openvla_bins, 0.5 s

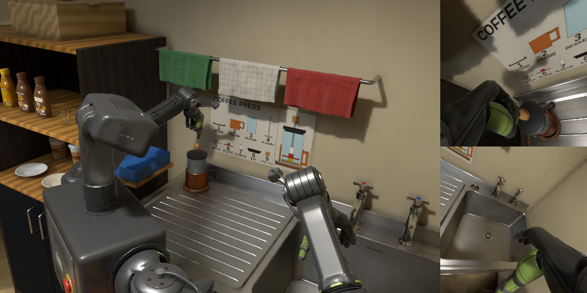R 230 229 866, -4 92 40, 82 -19 54, 96, tips 15 -12 123, 21 106 124, 4 106 125, -13 107 122, -28 104 102. L -93 -44 1565, -4 92 40, -18 38 -91, 0, tips 27 -50 84, 17 -51 125, 6 -44 81, -10 -40 72, -23 -39 70. Base. Camera 832, 4 -92 -40

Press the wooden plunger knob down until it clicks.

128 128 128 128 128 128 255 128 128 128 128 128 128 128 128 128 128 128 128 128 128 128 128 130 128 139 130 126 0 127 129 127 128 129 128 128 128 124 128 128 128 128 128 126 128 128 128
